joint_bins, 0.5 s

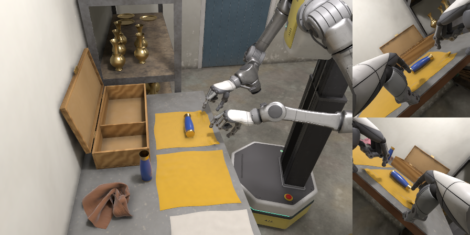R joints 23 6 -82 100 -34 -61 70, 417 215 47, 36 29 -89, 73 50 46, 46, tips 12 9 134, 16 94 135, 7 47 80, -11 44 71. L joints -40 25 -9 129 -17 -24 40, 363 369 47, 47 1 -88, -88 -8 -47, 46, tips 12 -8 134, 16 -94 135, 7 -47 80, -11 -44 71. Torso joints 788. Base. Camera 365 1200 742, 18 -77 -61, -98 -22 0

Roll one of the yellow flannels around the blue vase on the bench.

118 131 125 106 79 151 159 114 128 128 128 128 128 128 128 128 128 128 128 128 124 94 139 104 110 176 115 113 128 128 128 128 128 128 128 128 128 128 128 128 128 128 128 128
